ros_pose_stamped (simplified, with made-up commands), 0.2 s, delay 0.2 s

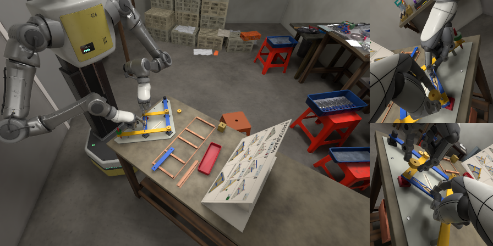R 441 -127 40, 3 4 -100, 71 70 5, 0, tips 27 86 102, 31 119 131, 5 44 70, -11 41 64. L 428 -11 81, 0 0 -100, -70 71 0, 9, tips 15 -31 134, 17 -67 135, 7 -48 69, -11 -46 61. Base. Camera 1032 -496 822, -37 55 -75, 81 58 3
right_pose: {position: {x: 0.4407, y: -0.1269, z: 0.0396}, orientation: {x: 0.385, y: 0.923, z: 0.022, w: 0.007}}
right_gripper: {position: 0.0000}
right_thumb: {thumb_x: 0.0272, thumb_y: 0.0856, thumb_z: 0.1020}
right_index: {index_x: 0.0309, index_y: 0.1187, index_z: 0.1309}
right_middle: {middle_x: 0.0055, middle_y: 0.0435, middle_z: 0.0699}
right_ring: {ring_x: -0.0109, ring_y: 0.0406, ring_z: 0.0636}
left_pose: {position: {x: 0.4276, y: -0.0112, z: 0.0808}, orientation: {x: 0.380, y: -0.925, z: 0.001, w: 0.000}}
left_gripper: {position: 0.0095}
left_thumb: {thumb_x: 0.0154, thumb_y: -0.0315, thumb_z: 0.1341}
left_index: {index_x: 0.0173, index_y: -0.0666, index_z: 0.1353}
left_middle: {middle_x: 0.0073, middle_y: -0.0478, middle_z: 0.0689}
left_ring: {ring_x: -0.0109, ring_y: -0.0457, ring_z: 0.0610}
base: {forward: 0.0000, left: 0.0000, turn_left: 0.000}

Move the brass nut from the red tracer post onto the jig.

right_pose: {position: {x: 0.4393, y: -0.1296, z: 0.0314}, orientation: {x: 0.385, y: 0.923, z: 0.000, w: 0.001}}
right_thumb: {thumb_x: 0.0274, thumb_y: 0.0856, thumb_z: 0.1020}
right_index: {index_x: 0.0293, index_y: 0.1064, index_z: 0.1345}
right_middle: {middle_x: 0.0056, middle_y: 0.0432, middle_z: 0.0686}
right_ring: {ring_x: -0.0110, ring_y: 0.0408, ring_z: 0.0641}
left_pose: {position: {x: 0.4732, y: 0.0482, z: 0.0946}, orientation: {x: 0.380, y: -0.925, z: -0.001, w: 0.001}}
left_gripper: {position: 0.0000}
left_thumb: {thumb_x: 0.0163, thumb_y: -0.0418, thumb_z: 0.1310}
left_index: {index_x: 0.0184, index_y: -0.0553, index_z: 0.1314}
left_middle: {middle_x: 0.0073, middle_y: -0.0487, middle_z: 0.0677}
left_ring: {ring_x: -0.0109, ring_y: -0.0463, ring_z: 0.0602}
base: {forward: 0.0000, left: 0.0002, turn_left: 0.000}
